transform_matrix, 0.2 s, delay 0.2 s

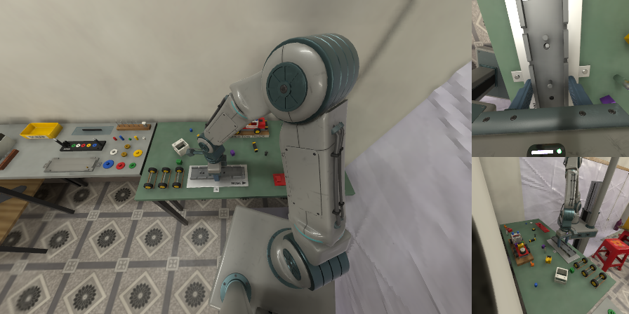R 287 351 43, 0 0 -100, 95 31 0, 57. Base. Camera -9 187 675, 52 14 -84, 28 -96 1
matrix: -0.312 0.950 -0.005 0.287 0.950 0.312 0.001 0.351 0.002 -0.004 -1.000 0.043; gripper: 0.057
base: 0.000 0.000 0.000

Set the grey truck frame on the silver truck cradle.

matrix: -0.312 0.950 -0.004 0.288 0.950 0.312 0.001 0.350 0.003 -0.004 -1.000 0.034; gripper: 0.047
